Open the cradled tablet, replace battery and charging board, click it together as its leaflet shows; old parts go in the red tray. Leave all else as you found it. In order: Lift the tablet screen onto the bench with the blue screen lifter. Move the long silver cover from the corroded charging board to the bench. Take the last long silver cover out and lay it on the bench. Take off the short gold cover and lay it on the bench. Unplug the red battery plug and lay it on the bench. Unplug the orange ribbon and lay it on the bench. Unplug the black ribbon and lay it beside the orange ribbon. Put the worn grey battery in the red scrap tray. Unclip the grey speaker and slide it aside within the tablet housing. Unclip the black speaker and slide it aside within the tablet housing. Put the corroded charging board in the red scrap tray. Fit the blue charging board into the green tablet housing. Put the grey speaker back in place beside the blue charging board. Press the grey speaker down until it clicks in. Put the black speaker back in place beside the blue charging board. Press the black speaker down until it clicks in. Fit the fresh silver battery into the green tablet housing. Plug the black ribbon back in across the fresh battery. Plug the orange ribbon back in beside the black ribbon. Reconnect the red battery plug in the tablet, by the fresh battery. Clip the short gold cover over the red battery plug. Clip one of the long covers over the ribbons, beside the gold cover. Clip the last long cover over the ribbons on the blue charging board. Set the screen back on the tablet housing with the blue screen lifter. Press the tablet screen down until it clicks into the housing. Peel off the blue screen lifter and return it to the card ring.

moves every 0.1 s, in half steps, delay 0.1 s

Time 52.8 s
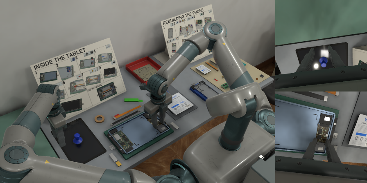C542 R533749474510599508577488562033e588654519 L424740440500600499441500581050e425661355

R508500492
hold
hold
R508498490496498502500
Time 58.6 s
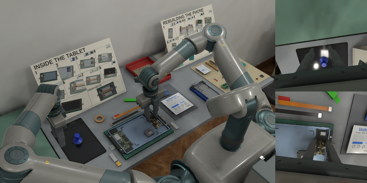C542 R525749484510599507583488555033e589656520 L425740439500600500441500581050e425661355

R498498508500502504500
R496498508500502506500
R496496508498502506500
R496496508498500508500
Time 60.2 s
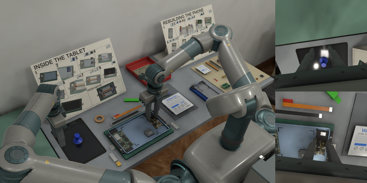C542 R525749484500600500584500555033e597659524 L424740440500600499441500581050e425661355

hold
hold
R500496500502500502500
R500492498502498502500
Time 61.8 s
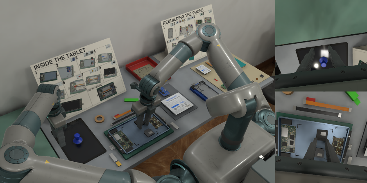C542 R514749471494599508581500559029e581654516 L425740440500600499441500581050e425661355

R502500498
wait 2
R504498500500500500540
R504498500500500500540
R502498500500500500540
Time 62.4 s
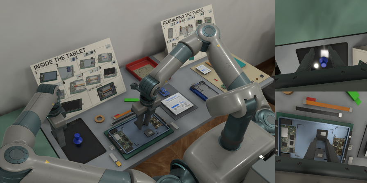C542 R514750471494599508581500559034e581655516 L425740440500600499441500581050e425661355

R502498498500500500511
hold
hold
R502494500
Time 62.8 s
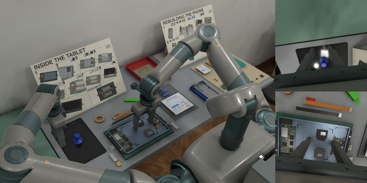C542 R514750471494599508581500559076e581655516 L424740440500600499441500581050e425661355

R502486500
R504480500500508500500
R506478502498520502500
R510480504496534502500
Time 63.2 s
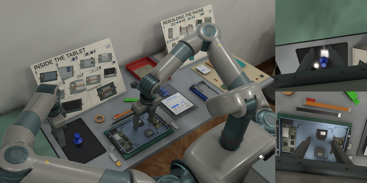C542 R514748471494599508582500557076e581654516 L425740440500600499441500581050e425661355

R514484507496544502500
R518488507496548502500e514486499
R520492507496550502500e516486501
R522494507494552502500e520488503
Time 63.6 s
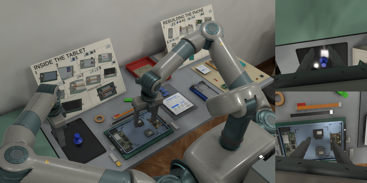C542 R516745472495600507593502536076e584652516 L425740440500600499441500581050e425661355

R522496507494552502500
R522496509494550502500
R522498509496550500500
R522498509496550500500
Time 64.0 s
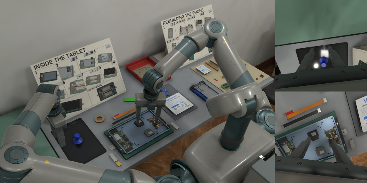C542 R519745474496600505600504507076e587650516 L425740440500600499441500581050e425661355

R522498509496552500500
R522498509496550502500e520492503
R522498509496550500500e518490501
R522500507496550500500e518490501
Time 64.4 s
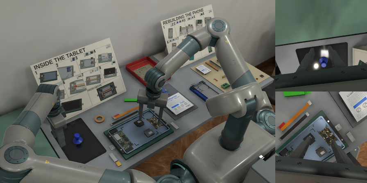C542 R522745475497600504597504477076e590649517 L425740440500600499441500581050e425661355

R522500507496552500500e516492501
R522500509496552500500
R522500509496550500500
R520502509496550500500
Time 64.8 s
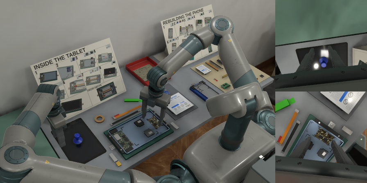C542 R526745477499600502586502449076e593647517 L424740440500600499441500581050e425661355

R520506507498550500500
R518508507498548498500
R514510505498544498500e502496498
R508516502498534498500e496502500
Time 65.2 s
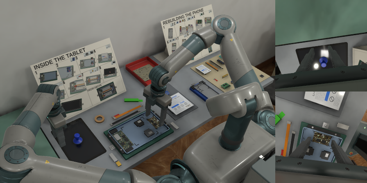C542 R528746478500600501568501427076e596646518 L425740440500600499441500581050e425661355

R504526500e490510504
R504526500e490514506
R504518500
hold
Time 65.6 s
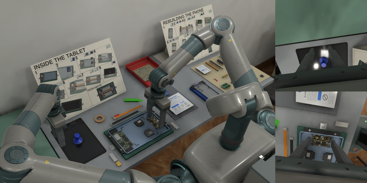C542 R529750479501600500559500419076e595646518 L424740440500600499441500581050e425661355

hold
hold
R502500500500500502460
R502500500500500500460
R502500500500500500460
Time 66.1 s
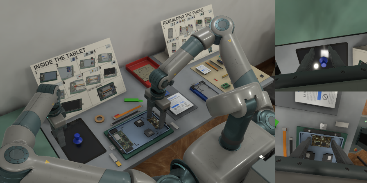C542 R529751478500600500559500419067e595647518 L425740440500600499441500581050e425661355

R502500500500500500490
R502498500500500500490
R502494500500500500490
R502486498
R502478498
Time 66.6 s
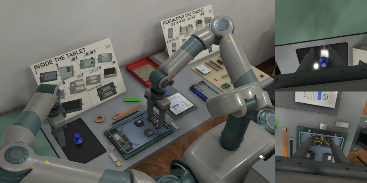C542 R529751479501600500559500419067e595647518 L425740440500600499441500581050e425661355

R502468506500494502500
R503458520500480502500
R504458540500468500500
R505466562500458500500
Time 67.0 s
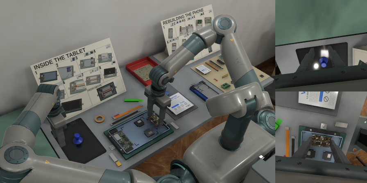C542 R529746480500600500562500422067e597645518 L424740439500600499441500581050e425661355

R505480576500456500500
R506490584500454500500e539528522
R506496586500452500500
R506498588502452500500
